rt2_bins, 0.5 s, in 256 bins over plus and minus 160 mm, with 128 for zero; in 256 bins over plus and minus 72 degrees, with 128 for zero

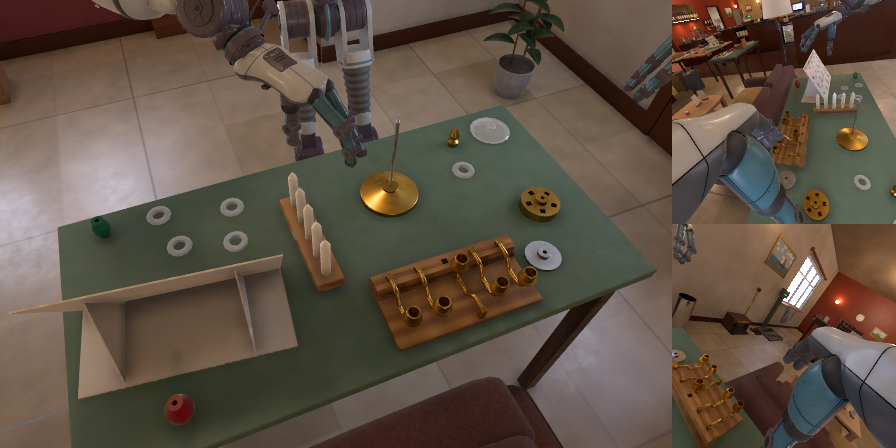R 729 -192 394, 29 20 -93, 77 53 36, 119, tips 21 -14 152, 33 129 154, 9 130 155. L 690 431 401, -28 -20 -94, -57 82 0, 119, tips 22 14 152, 30 -130 154, 6 -130 154. Base. Camera 1308 -312 941, -60 15 -79, 24 97 0

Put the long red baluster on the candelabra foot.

0 112 121 102 134 161 103 0 128 128 128 128 128 128 128 128 128 128 128 128 128 128 128 0 128 128 128 128 128 128 128 128 128 128 128 128
